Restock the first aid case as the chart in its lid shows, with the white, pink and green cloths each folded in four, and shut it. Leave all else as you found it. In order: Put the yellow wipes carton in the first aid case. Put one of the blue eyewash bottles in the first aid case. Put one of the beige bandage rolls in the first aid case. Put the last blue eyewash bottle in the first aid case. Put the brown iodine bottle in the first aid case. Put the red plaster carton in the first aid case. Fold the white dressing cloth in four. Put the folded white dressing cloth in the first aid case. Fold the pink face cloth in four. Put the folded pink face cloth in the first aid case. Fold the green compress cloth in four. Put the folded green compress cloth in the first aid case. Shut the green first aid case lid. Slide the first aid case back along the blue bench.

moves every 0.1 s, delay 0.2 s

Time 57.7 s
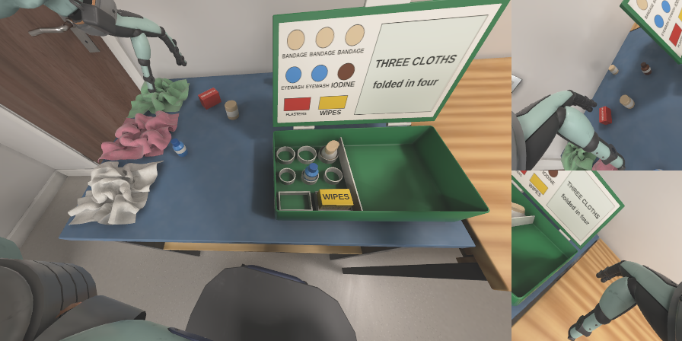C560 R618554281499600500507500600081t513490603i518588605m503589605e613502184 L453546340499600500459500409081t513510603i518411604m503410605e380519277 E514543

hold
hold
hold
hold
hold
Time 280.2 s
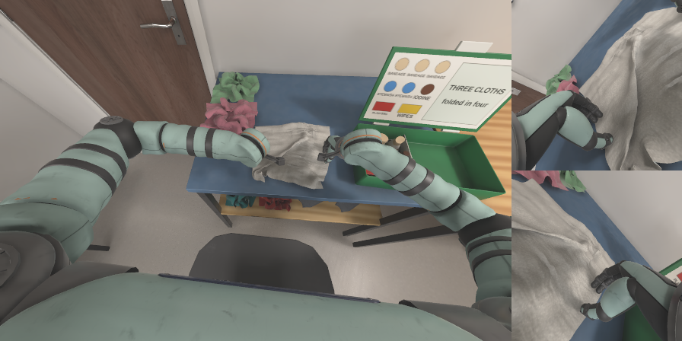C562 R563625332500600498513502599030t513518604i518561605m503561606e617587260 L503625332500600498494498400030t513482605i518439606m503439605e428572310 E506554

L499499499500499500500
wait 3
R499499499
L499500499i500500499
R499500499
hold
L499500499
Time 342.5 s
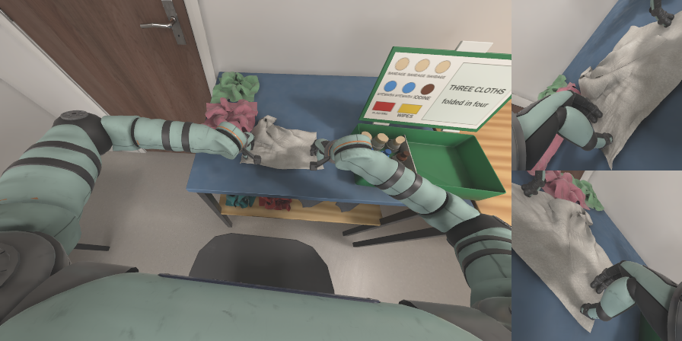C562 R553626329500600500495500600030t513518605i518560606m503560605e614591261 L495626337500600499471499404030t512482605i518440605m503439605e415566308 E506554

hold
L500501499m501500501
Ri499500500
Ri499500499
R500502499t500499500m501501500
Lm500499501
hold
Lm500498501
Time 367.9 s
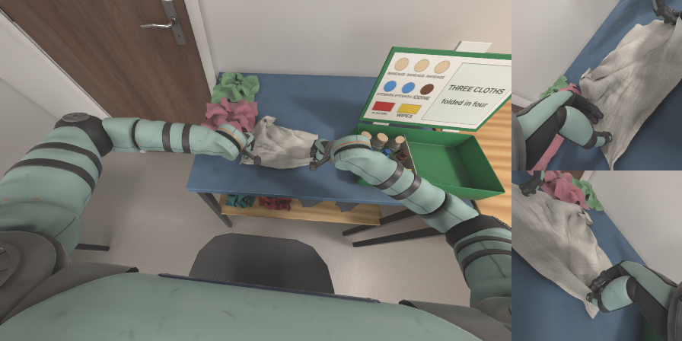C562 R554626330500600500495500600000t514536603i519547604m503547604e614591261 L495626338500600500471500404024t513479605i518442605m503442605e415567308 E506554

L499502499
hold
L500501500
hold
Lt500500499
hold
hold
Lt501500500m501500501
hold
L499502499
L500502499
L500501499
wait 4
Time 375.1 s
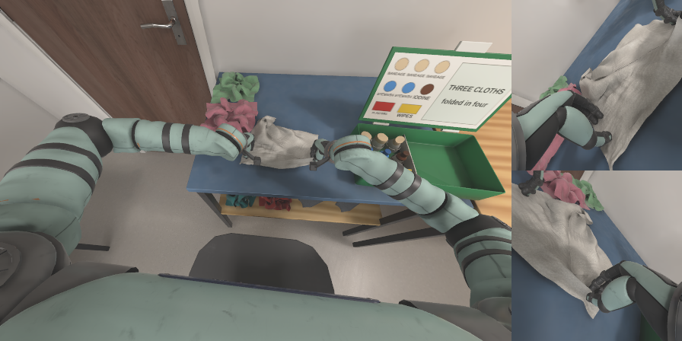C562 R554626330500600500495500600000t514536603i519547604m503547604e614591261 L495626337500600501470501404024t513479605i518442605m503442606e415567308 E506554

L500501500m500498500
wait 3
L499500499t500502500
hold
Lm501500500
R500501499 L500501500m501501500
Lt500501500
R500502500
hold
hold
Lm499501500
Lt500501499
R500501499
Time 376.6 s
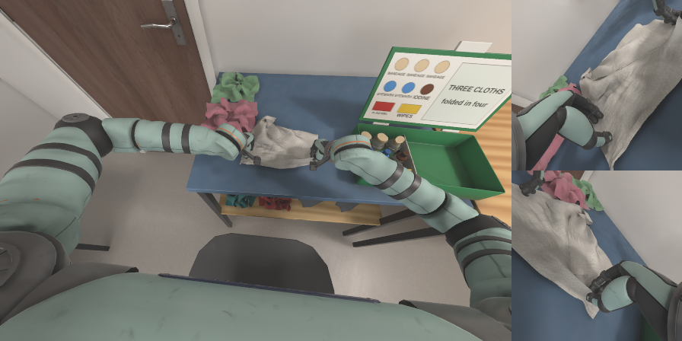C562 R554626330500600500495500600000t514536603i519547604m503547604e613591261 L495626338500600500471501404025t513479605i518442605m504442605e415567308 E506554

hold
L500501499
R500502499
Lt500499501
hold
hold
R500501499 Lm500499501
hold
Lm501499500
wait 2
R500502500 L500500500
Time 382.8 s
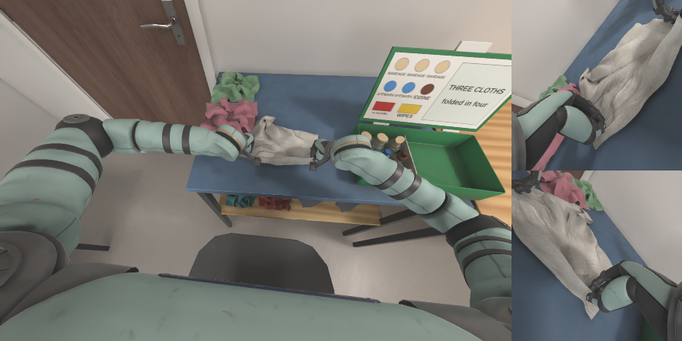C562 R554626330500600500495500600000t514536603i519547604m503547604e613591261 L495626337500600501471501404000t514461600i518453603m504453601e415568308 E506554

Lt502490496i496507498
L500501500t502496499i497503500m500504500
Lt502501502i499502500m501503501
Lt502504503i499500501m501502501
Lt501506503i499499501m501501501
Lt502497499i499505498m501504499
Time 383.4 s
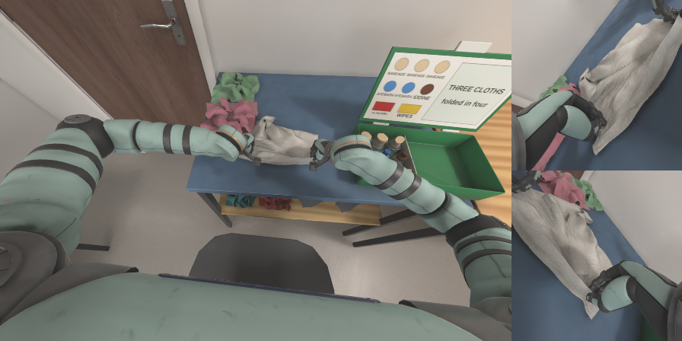C562 R554626330500600500495500600000t514536603i519547604m503547604e613591261 L495626338500600501470501404000t512456599i518459603m503454603e415568308 E506554

Lt504487493i498512494m501507497
Lt504484490i498514492m501509496
hold
Lt504484490
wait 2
R499499500 L500499499
R498494500 L500495499
R498487499 L501488499
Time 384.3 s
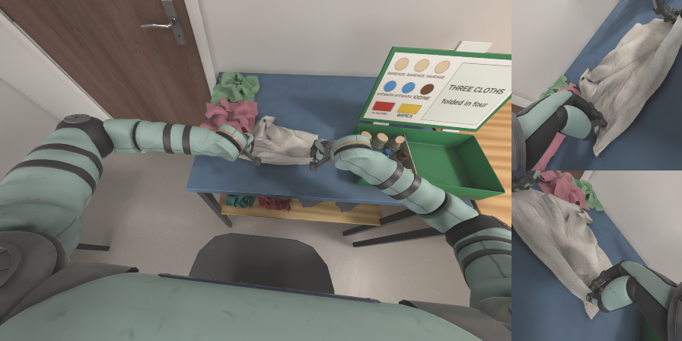C562 R554626330500600500495500600000t514536603i519547604m503547604e613591261 L495626338500600501471501404000t512455599i518462602m503454603e415568308 E506554

R499480498i497481491 L502481499499500500500
R500476499 L503477498
R501475499 L504475499
R501477500 L504477500
R501481500 L503480500
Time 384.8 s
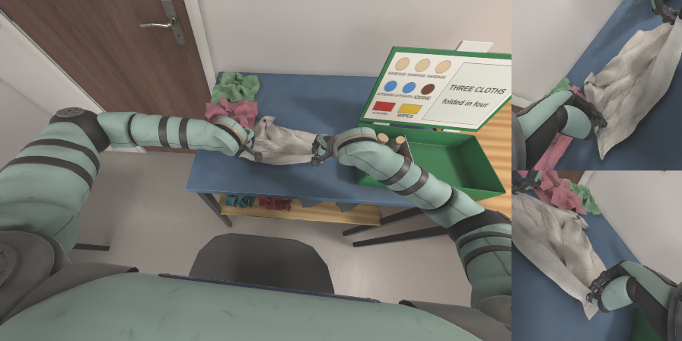C562 R553619329500600500495500600000t514536603i519547605m503547604e614588263 L496619337500600500471500404000t512455599i518462602m503454604e415564309 E506554

R502485500 L501485499
R502489500 L501489499
R501493499 L500493499
L500496499
hold
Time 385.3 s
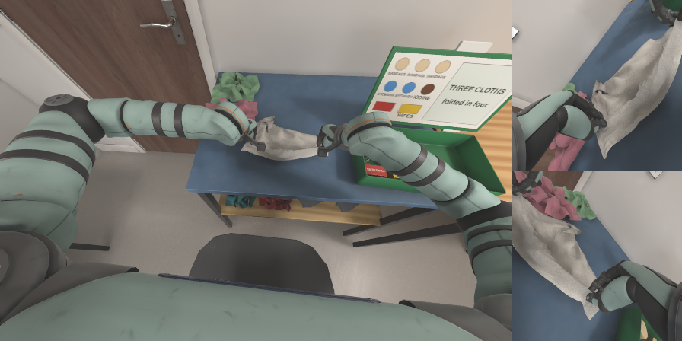C562 R554610330500600500495500600000t514536603i518547605m503547604e616584266 L498610337500600500471500404000t512455599i518462602m503454604e416558311 E506554

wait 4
R500499499
hold
hold
R500498499 L500498499
R501492500 L500492500
R502485501 L501485500
R504477500501501500500 L503478500
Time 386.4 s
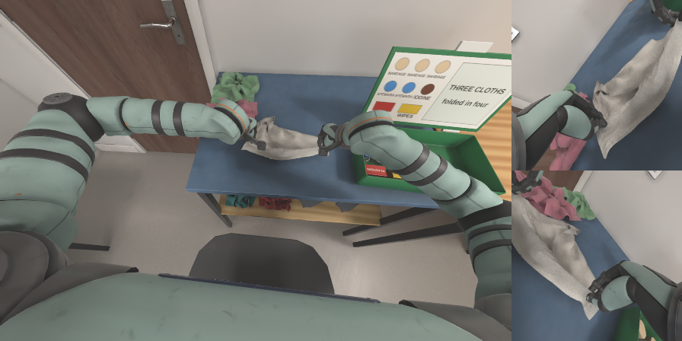C562 R554609330500600499495501600000t514536603i518547605m503547604e616583266 L498609337500600500471500404000t512455599i518462602m503454604e416558311 E506554

R506471500 L504472500
R506468500 L504467500
R506466499 L504466499
R506465498 L504465499
R506465498 L504465498
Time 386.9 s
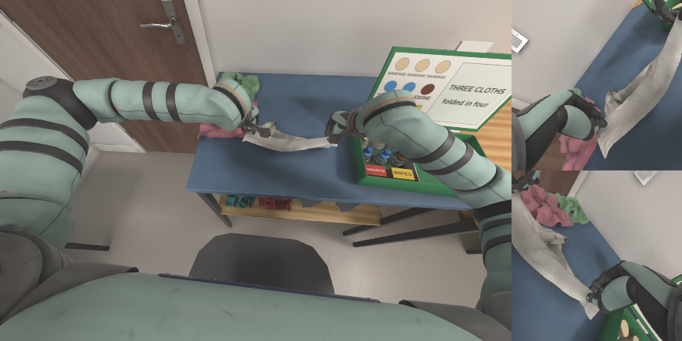C562 R557597331500600501496499600000t514536603i518547605m503547604e618575269 L499597338500600500471500404000t512455599i518462602m503454604e417550312 E506554

R506465495 L504465495
R506465493 L503465493
R506465490e506477500 L503466490
R505466488 L502466488
R504467486 L502466487
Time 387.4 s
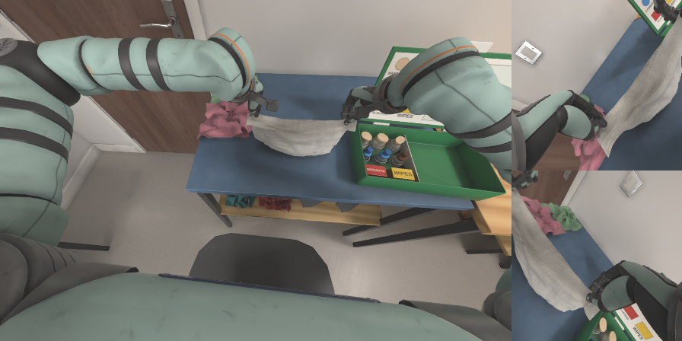C562 R561578329500600501496499600000t514536603i518547605m503547604e623561271 L502579336500600500471500404000t512455599i518462602m503454604e420537313 E506554

R504469486 L501469486
R503473486 L500473487
R501478487 L500478488
R500484490 L500484489
R500489493 L499489492
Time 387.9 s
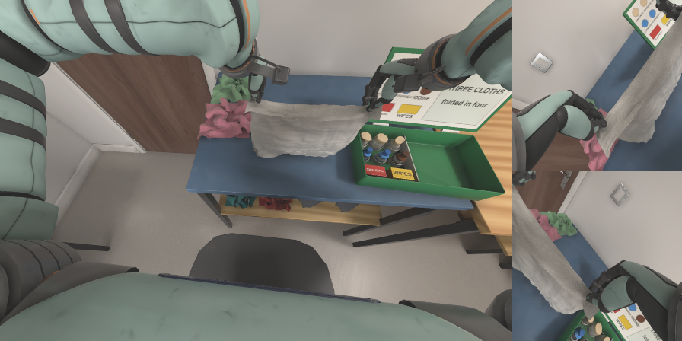C562 R563562322500600501496499600000t514536603i518547605m503547604e626546269 L503562330500600500471500404000t512455599i518462602m503454604e421524312 E506554

R500494496 L499494496
R499497498
hold
hold
hold
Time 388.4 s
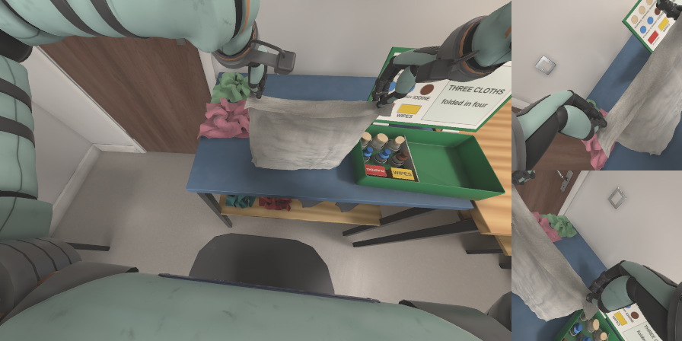C562 R564557319500600500496500600000t514536603i518547605m503547604e627542267 L503557327500600500471500404000t512455599i518462602m503454604e421519311 E506554

hold
L499498499501500500500
hold
hold
hold
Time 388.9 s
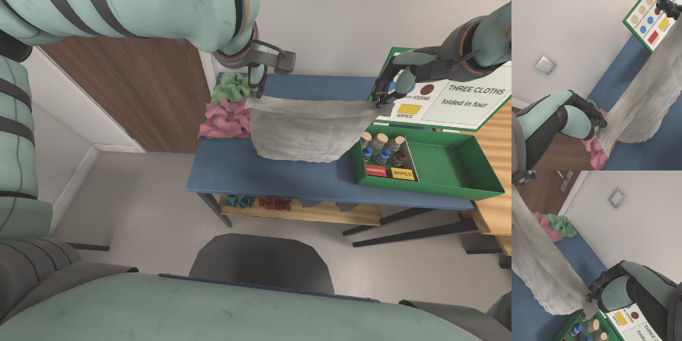C562 R564557319500600500496500600000t514536603i518547605m503547604e627542267 L503557327500600500471500404000t512455599i518462602m503454604e421519311 E506554

hold
hold
hold
hold
hold
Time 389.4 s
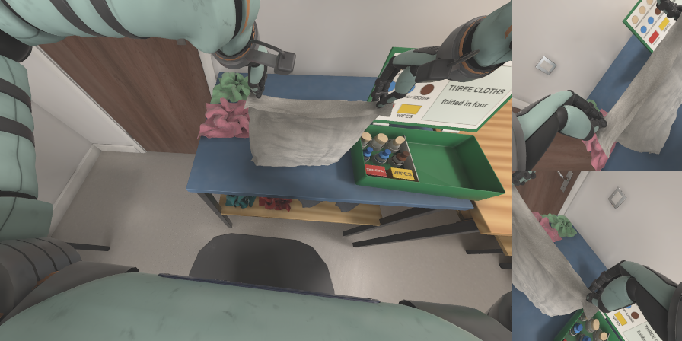C562 R564557319500600500496500600000t514536603i518547605m503547604e627542267 L503557327500600500471500404000t512455599i518462602m503454604e421519311 E506554

hold
hold
hold
hold
hold
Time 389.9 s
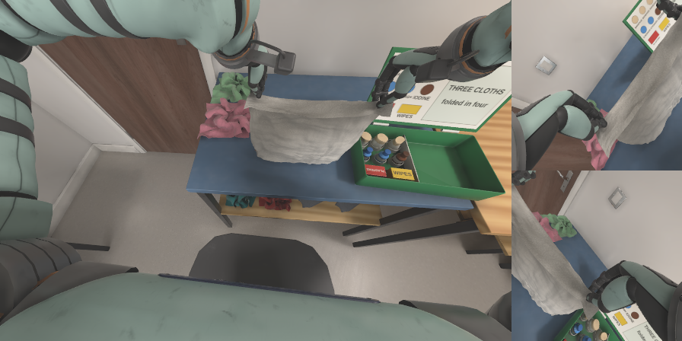C562 R564557319500600500496500600000t514536603i518547605m503547604e627542267 L503557327500600500471500404000t512455599i518462602m503454604e421519311 E506554

hold
hold
hold
R499502495 L499503495
R499506492e502509498 L499507492
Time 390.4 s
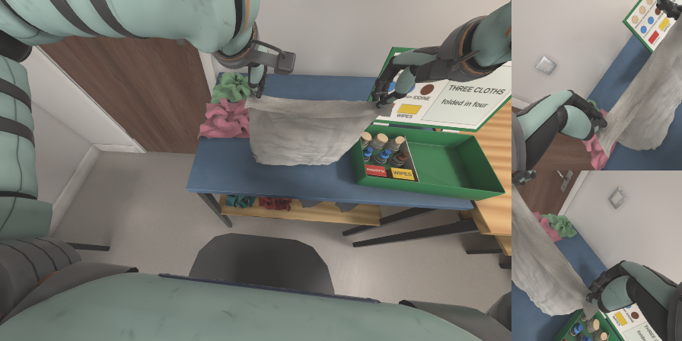C562 R564557319500600500496500600000t514536603i518547605m503547604e627542267 L503557327500600500471500404000t512455599i518462602m503454604e421519311 E506554

R498510491e502512498 L498510491
R498514493500499500500e503512496 L498513492
R499516497e501513497 L499516496
R500517501e500517499 L500517501
R500516508 L500516508
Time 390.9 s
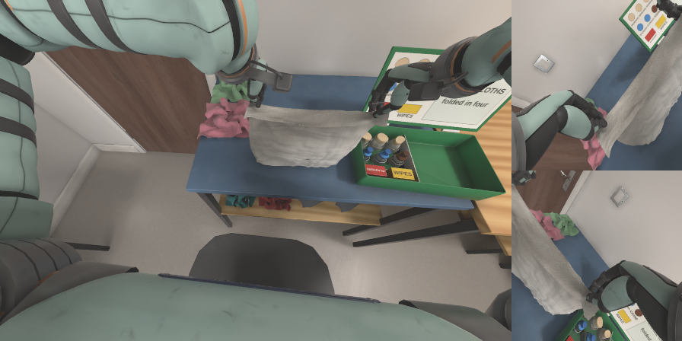C562 R563562316500600500495500600000t514536603i518547605m503547604e628545265 L503562324500600500471501404000t512455599i518462602m503454604e421521311 E506554

R501514513 L501515513
R501510516500500500500 L501511516
R501507518 L501507518
R502506519 L501505519
R502505519 L502505519
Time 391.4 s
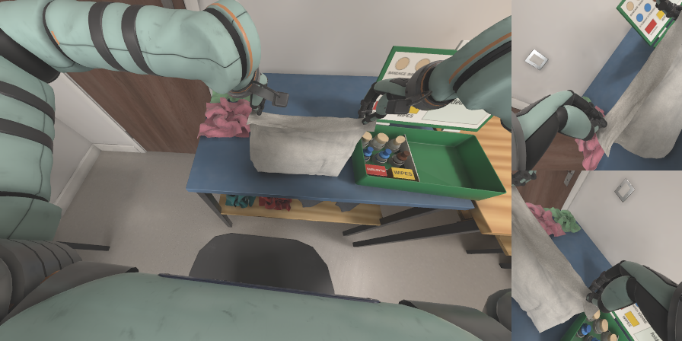C562 R564571321500600500495500600000t514536603i518547605m503547604e627553266 L503571329500600500471500404000t512455599i518462602m503454604e421528313 E506554

R501505519e491515509 L502506519
R501506519e490516509 L501507519
R502508518 L501508518
R502509517 L502509517
R501510517 L502510517
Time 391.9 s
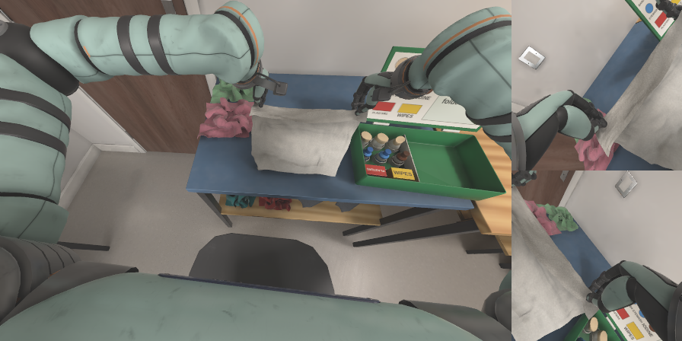C562 R565575333500600500495500600000t514536603i518547605m503547604e623560271 L505575340500600500471500404000t512455599i518462602m503454604e423534314 E506554

R501511516 L501511517
R501511516 L501511516
R501511516 L501511515
R501512515 L501512515
R501513514 L501513514
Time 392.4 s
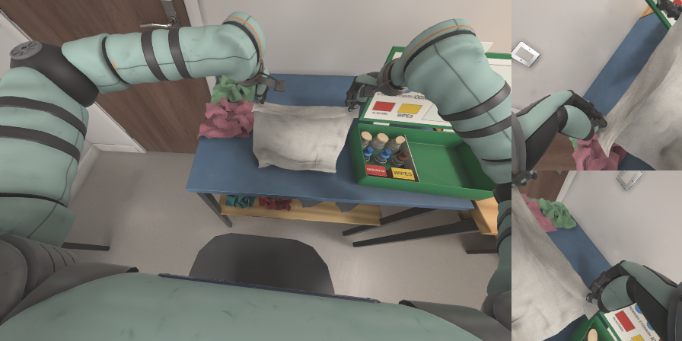C562 R566582343500600500495500600000t514536603i518547605m503547604e619567274 L506582350500600500471500404000t512455599i518462602m503454604e425541315 E506554

R502513514 L501514515
R502514515 L501514515
R501515515 L501515515
R501516514 L501516514
R501516511e490513502 L501516511
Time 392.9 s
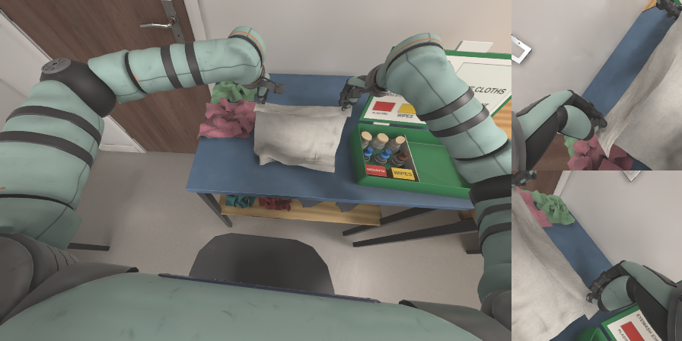C562 R568590352500600500495500600000t514536603i518547605m503547604e615572276 L507590359500600500471500404000t512455599i518462602m503454604e428547316 E506554

R500516507 L501517507
R499517501 L500517501
R499517495 L498517494
R498513488 L498513488
R497509483 L498509483
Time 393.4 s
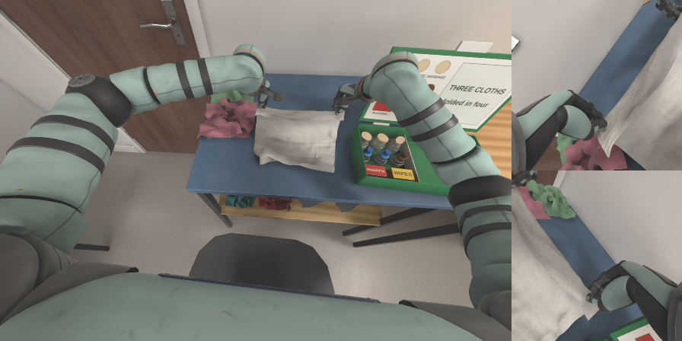C562 R568600357500600500495500600000t514536603i518547605m503547604e611578276 L508600365500600500471500404000t512455599i518462602m503454604e430554316 E506554

R497507480 L497507480
R497506479 L496507479
R497508480 L497509480
R497511481 L498510481
R498512483 L498512483
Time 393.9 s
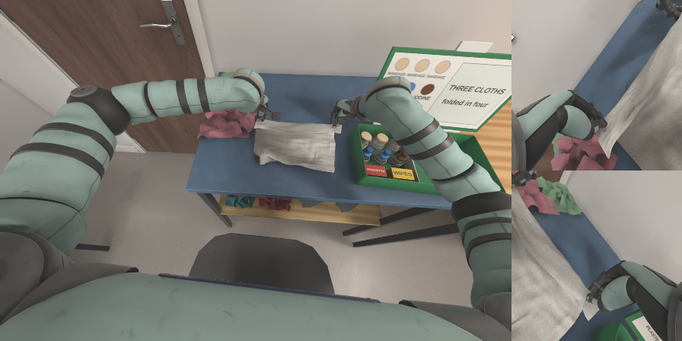C562 R567606349500600501495499600000t514536603i518547605m503547604e614582269 L507607356500600501471501404000t512455599i518462602m503454604e427558314 E506554

R498512484 L497512484
R498511487 L497511486
R498509489 L498510489
R499507492 L499507493
R499505495 L499505495
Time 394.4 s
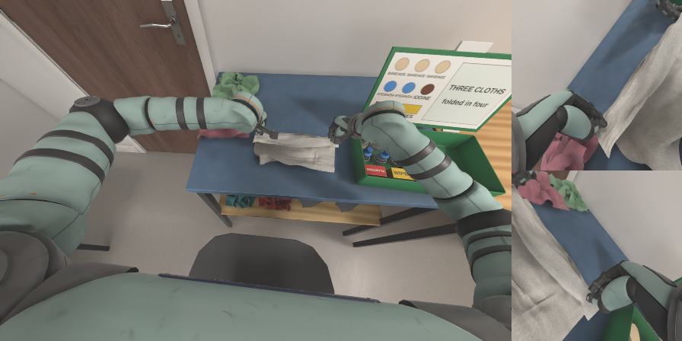C562 R566614340500600500495500600000t514536603i518547605m503547604e616586262 L505614347500600501471501404000t512455599i518462602m503454604e425562313 E506554

hold
hold
hold
hold
hold
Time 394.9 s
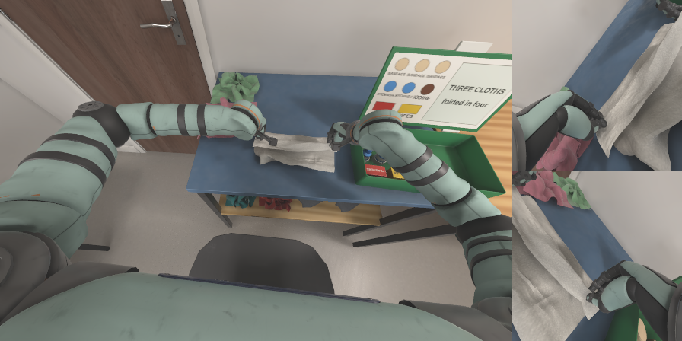C562 R566616338500600500495500600000t514536603i518547605m503547604e616588260 L505616346500600500471500404000t512455599i518462602m503454604e424564312 E506554

hold
R499500496 L499500496
R499501493 L499501493
R499503490 L499503492
R499504488 L499504490
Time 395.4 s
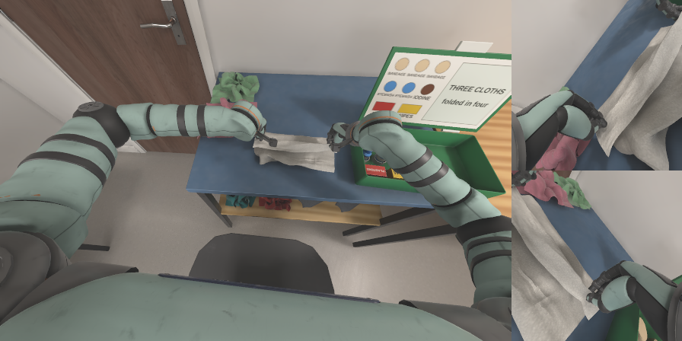C562 R566617337500600500495500600000t514536603i518547605m503547604e616588260 L505617345500600500471500404000t512455599i518462602m503454604e424564312 E506554

R499506487 L499505488
R499506487 L499506488
R499507487 L500507488
R498507487 L500508489
R499507489 L499508490
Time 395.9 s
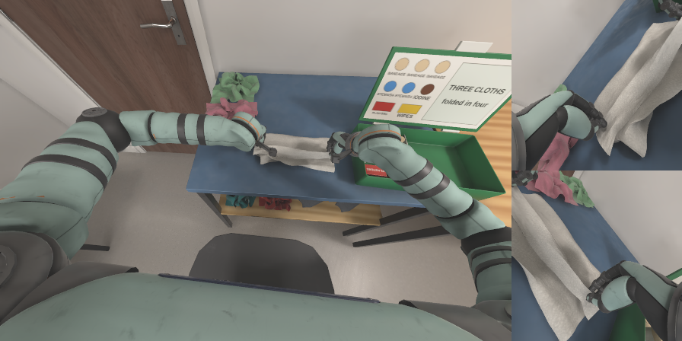C562 R566621331500600500495500600000t514536603i518547605m503547604e618590255 L505620339500600500471501404000t512455599i518462602m503454604e424567311 E506554

R499506491 L499506492
R499504494 L500504494
R499502496 L500502496
L499500498
hold
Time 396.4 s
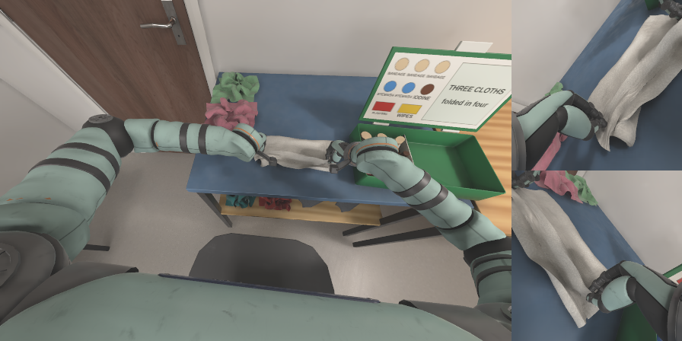C562 R565624326500600500495500600000t514536603i518547605m503547604e618591250 L505624335500600500471500404000t512455599i518462602m503454604e424570310 E506554

hold
R499499499m501490496 L499499499
R499500499500501500500t502517492i499488495m501496498 L499500499500501500500t503493496i499505497m500504498
Rt500498499i499502499m501506500 Lt501512504i500490502m500493501
R500498499t499484502i499512501m500513501 Lt501525505i500481503m500486501
R500496499t498481502i499514501m500513501 L500497499t501529506m501485502
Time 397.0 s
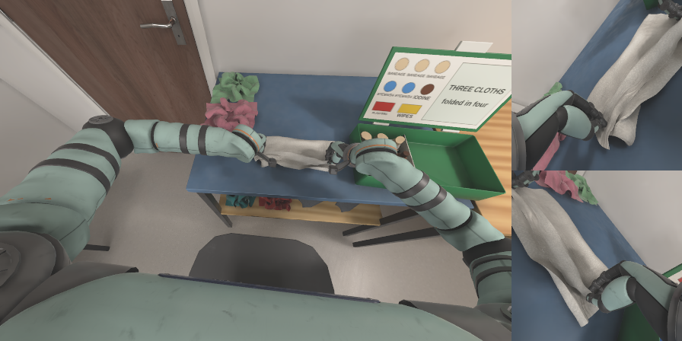C562 R565625326500600500496500600000t514536603i519547605m503547604e618592250 L505625335500600500470500405000t512455599i518461602m503454604e423571310 E506554

R499494499t499483502i500512501 L500494499t502526504i500484502m501489501
R499492499t499492500i500505500 L499491499t500510501i499492501m500496501
R500489499m500501500 L499489499t500502500
R499486499 L499487499m500501500
R499485499 L500485499
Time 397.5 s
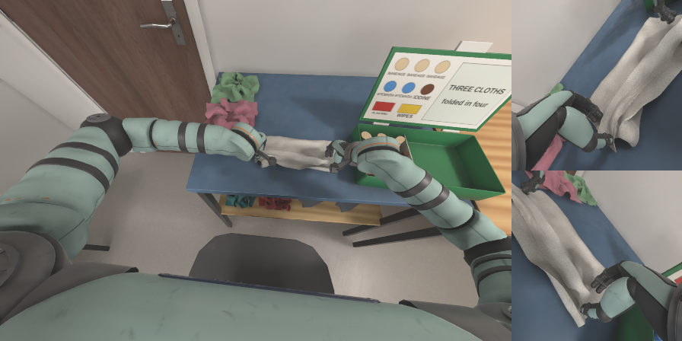C562 R565623326500600500496500600030t513518604i518561605m504561605e618591251 L505623335500600500470500405031t513483604i518440605m504438606e423570310 E506554

R499489499 L500489499
hold
hold
hold
R497499502i500501500 L504499501t500501500m500499500
R494499505t500498500i500502500m500502500 L509499504t500502500i500498500m500498500
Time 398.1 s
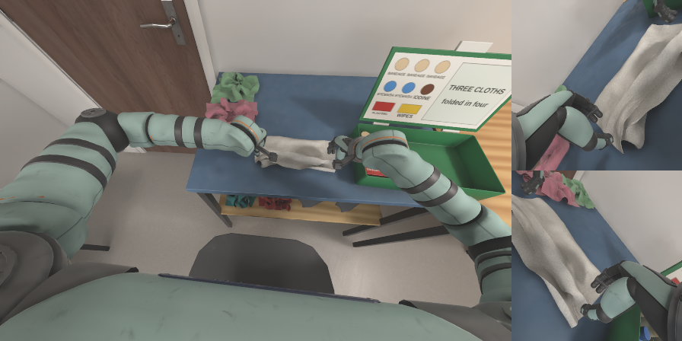C562 R565618326500600500496500600031t512518604i518561605m504561605e619589252 L505618335500600500470500405030t513482604i517439606m504439605e423567311 E506554

R491499507 L513499505500499500500
R490500507500499499500t500497501i500502500m500502500 L514500506t500502500i500498500m500498500
R491502506 L512503505
R493505504m500501500 L509506503500500500500i500499500
R494509502 L505509501e508503501
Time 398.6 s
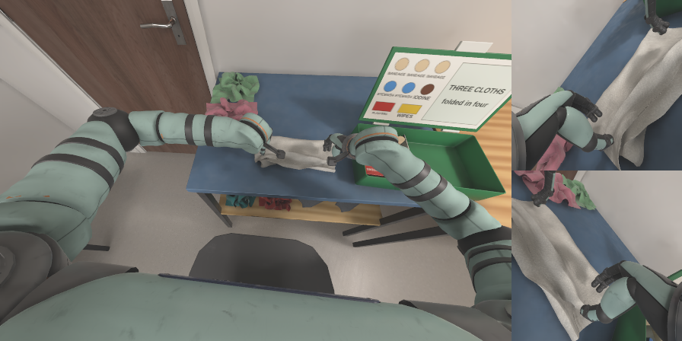C562 R562619329500600500495500600034t512516604i518563605m503563605e616590256 L510619338500600500471500404034t513484604i517437606m504437605e429568312 E506554

R496512501 L503511500
R498510500 L501510499
R499507500 L500507499
R499503499 L500503499
hold
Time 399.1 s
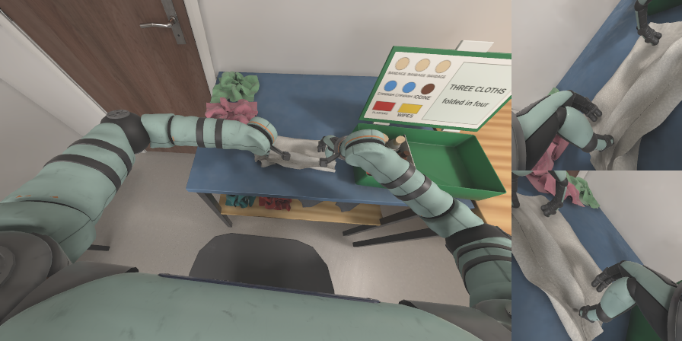C562 R560624331501600500495500600037t512515605i518563605m503564605e614593257 L513624339499600500471500404035t513485604i517437606m504437606e432570312 E506554

L499499499
hold
hold
hold
hold
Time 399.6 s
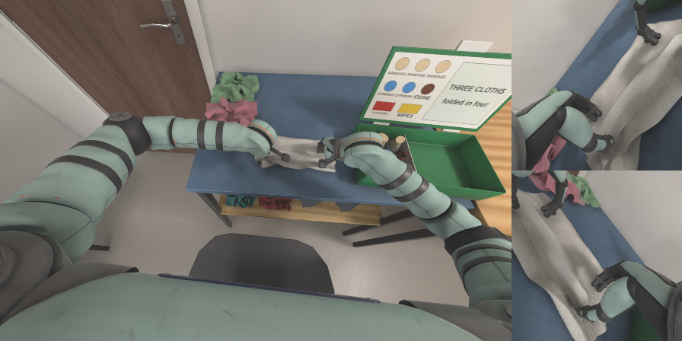C562 R559625331501600500495500600037t512515605i518563605m503564605e613594256 L514625339500600500471500404035t513485604i517437606m504437605e432571312 E506554

R499499499
L499499499
L499500499
R500499499t501499500i500502500m500502500 Lt500503500i500498500m500498500
R500500498t501497500i500503500m500503500 L499500497t500505500i500496500m500496500
R500499497t500499500i500502500m500502500 L498500496t500504500
R499499496t500493499i500505500m500506500 L498500496t500508500i501492500m500492500
R499499495t500497499i500501500m500502500 L498500495t500505500i501495500m500496500
R499499495t500493500i500506500m500507500 L498500495t500511499i501490499m500490499
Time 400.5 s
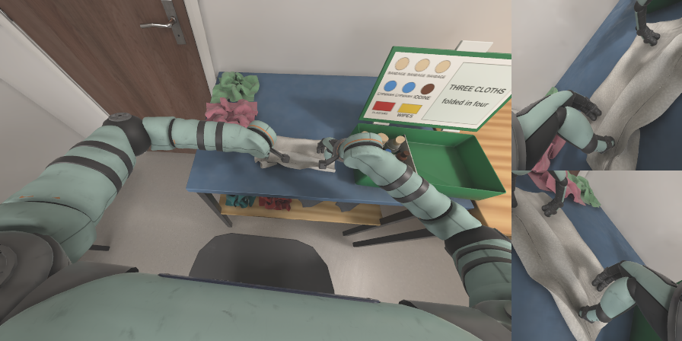C562 R560626330501600500495500600040t513513605i518566605m503566605e614594256 L513625338500600500471500404041t513487604i517434606m504434605e432571312 E506554

R500500496t500495500i500506500m500507500 L499500495t500510500i500492499
R500500497t500495500m500507500 Li500494499m499492499
Rm500506500 L499499498t500506500i499501500
Ri500502500 Lt501500500i499504501m500499501
Rt500498500 Lt501485500i499511501m500506501
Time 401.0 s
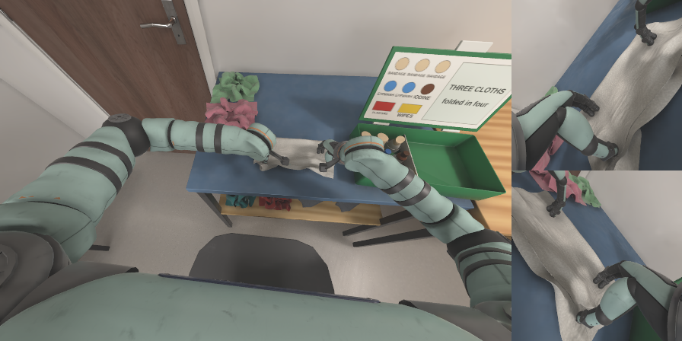C562 R560626329501600500495500600054t512507605i518573605m503573605e614594254 L513626337500600500471500404062t513498604i518423605m503423604e432572312 E506554

Lt501472497i500518499m501511500
Lt502464493i500522497m500514498
Rm500501500 Lt501474494i500517497m500513498
Rm500500501 Lt500490497m500511499
Rt501499500 Lt499502501i500503500
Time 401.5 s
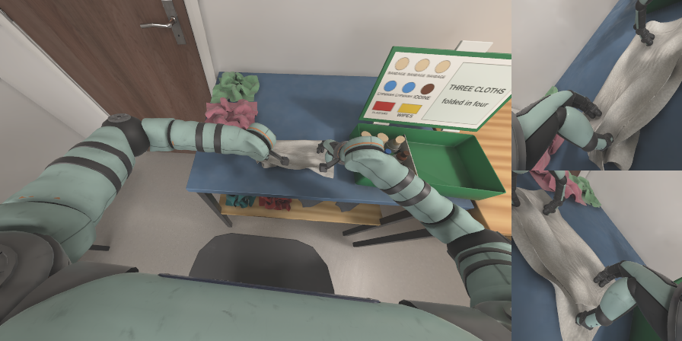C562 R560626328501600500495500600057t512505604i518574605m503576605e614594255 L513626336500600500471500404028t514476603i518440604m504431604e432571312 E506554

Lt499507503i500500501m500505501
Rm500499500 Lt499507503i500498501
Rt500501500i500499500 Lt499506502i500498501
Lt500504502m500501501
Rm500499500 Lt500503502
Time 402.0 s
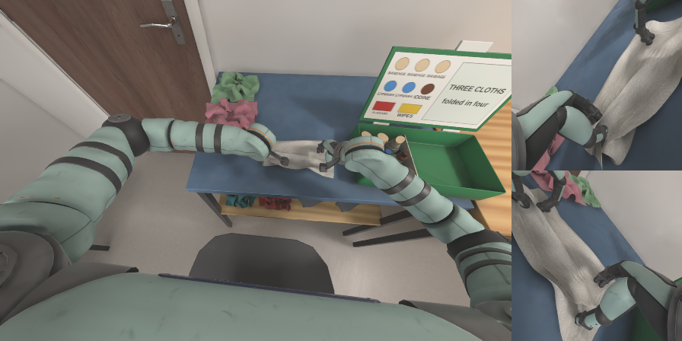C562 R560626328501600500495500600058t513504604i518574605m503575605e614594254 L513626336500600500471500404012t513470602i517448604m503443604e432572312 E506554

R499500499 Lt500503501i500499501
Rm500498500
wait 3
R500498500i500501500 L500499500t500501500i500499500
R500496499 L500499501t500507501i500493501m500495501
R499493499t500499500 L500499502t500516501i500484501m500486501
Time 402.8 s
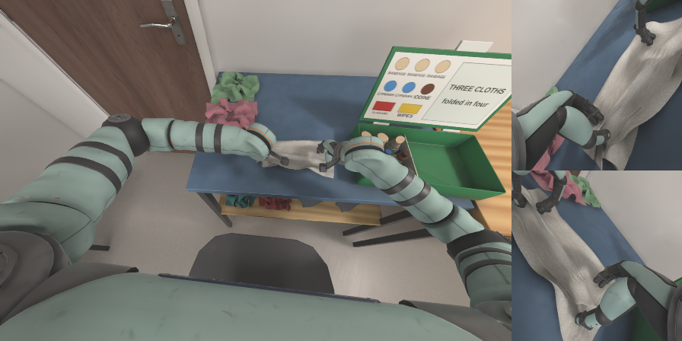C562 R560626328501600500495500600057t513505604i518574605m503574605e614594254 L513626336500600500471500404018t513475604i517446605m503444605e432571312 E506554

R499490500t500503500i500498500m500497500 Lt500520500i500480500m500481500
R501489500t500505500i500496500m500495500 L499500500t500518500i500482500m500483500
R502490500i500493500m500495500 L499500500t500512500i500486499m500487499
R503491500t500505500i500495500m500495500 Lt500506500i500491499m500491499
R504493500t500505500i500495500m500496500 Li500498499
